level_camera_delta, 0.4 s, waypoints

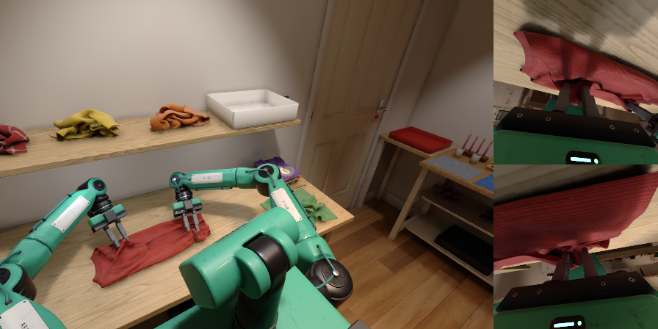R -163 724 702, 36 61 -70, 89 -1 45, 22. L -398 705 615, 53 74 -41, 62 0 79, 22. Base. Camera 757, 3 51 86, 100 -7 0

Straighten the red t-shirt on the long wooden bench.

R495487512508503507503 L490489509507501504503 B500500500
